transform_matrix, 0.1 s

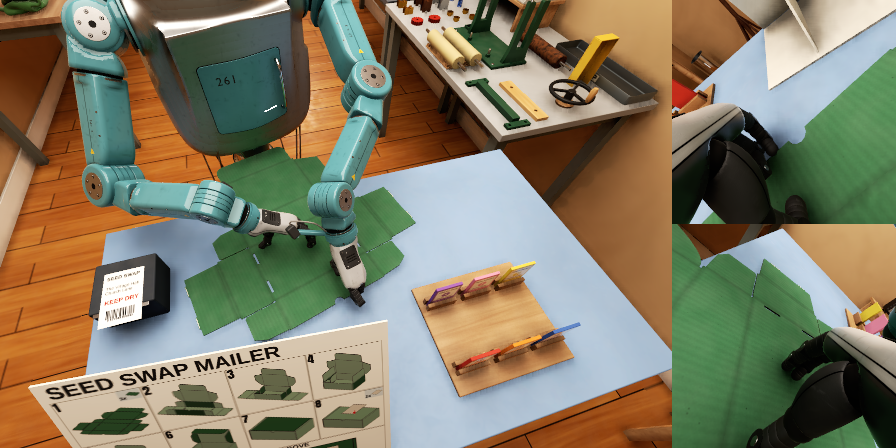R 482 -67 14, 4 5 -100, 36 93 6, 96, tips 20 -14 120, 21 99 125, 4 99 125. L 637 2 -1, -9 0 -100, -100 -2 9, 30, tips 16 -16 107, 16 -79 107, 6 -44 74. Base. Camera 887 -162 667, -50 28 -82, 49 87 0
right matrix: -0.932 0.360 0.039 0.482 0.362 0.931 0.050 -0.067 -0.018 0.061 -0.998 0.014; gripper: 0.096; thumb: 0.020 -0.014 0.120; index: 0.021 0.099 0.125; middle: 0.004 0.099 0.125
left matrix: 0.025 -0.995 -0.095 0.637 -1.000 -0.025 -0.004 0.002 0.001 0.095 -0.995 -0.001; gripper: 0.030; thumb: 0.016 -0.016 0.107; index: 0.016 -0.079 0.107; middle: 0.006 -0.044 0.074
base: 0.000 0.000 0.000

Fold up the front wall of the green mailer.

right matrix: -0.930 0.368 0.003 0.481 0.368 0.930 -0.002 -0.072 -0.004 -0.001 -1.000 -0.005; thumb: 0.019 -0.013 0.120; middle: 0.001 0.098 0.128
left matrix: 0.026 -0.993 -0.111 0.634 -1.000 -0.026 -0.001 0.003 -0.002 0.111 -0.994 -0.005; index: 0.016 -0.078 0.108; middle: 0.007 -0.044 0.074
